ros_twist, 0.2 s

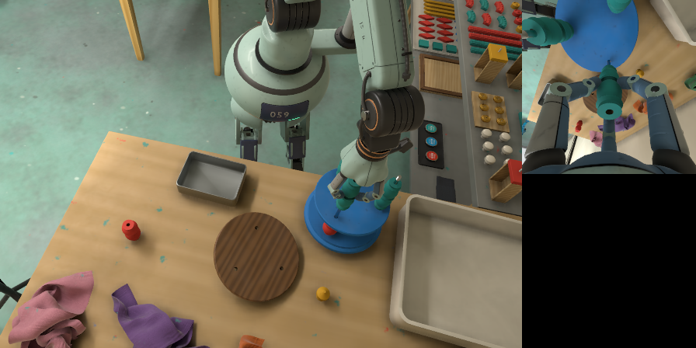R 463 54 261, 0 0 -100, 97 -23 0, 27, tips 0 -21 146, 19 11 146, -19 11 146. Base. Camera 828 -226 962, -51 12 -85, 13 99 6

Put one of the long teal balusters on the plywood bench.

twist: {linear: {x: -0.004, y: 0.000, z: 0.142}, angular: {x: 0.00, y: 0.00, z: 0.00}}
gripper: {position: 0.012}
thumb: {thumb_x: 0.000, thumb_y: 0.016, thumb_z: -0.009}
index: {index_x: -0.019, index_y: -0.010, index_z: -0.012}
middle: {middle_x: 0.017, middle_y: -0.014, middle_z: -0.015}
cmd_vel: {linear: {x: 0.000, y: 0.000}, angular: {z: 0.00}}
